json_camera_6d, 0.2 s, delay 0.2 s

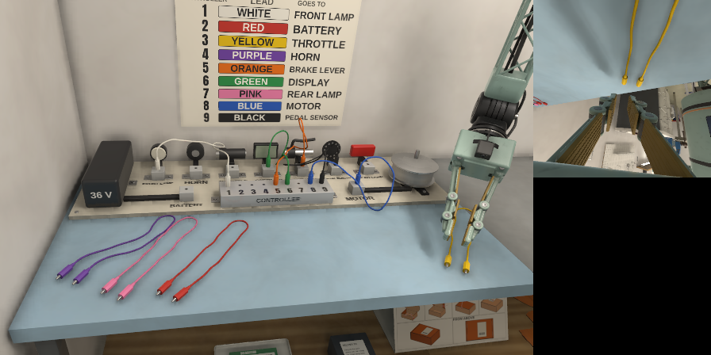R 421 118 842, -43 84 -34, 87 29 -40, 26. Base. Camera 1414, 6 -87 -49
{"arm": {"position": [0.421, 0.118, 0.842], "rotation": [0.237, 0.465, 0.853, 0.872, 0.285, -0.398], "gripper": 0.026}, "base": [0.000, 0.000, 0.000]}

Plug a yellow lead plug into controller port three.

{"arm": {"position": [0.421, 0.124, 0.845], "rotation": [0.234, 0.482, 0.845, 0.870, 0.284, -0.403], "gripper": 0.026}, "base": [0.000, 0.000, 0.000]}
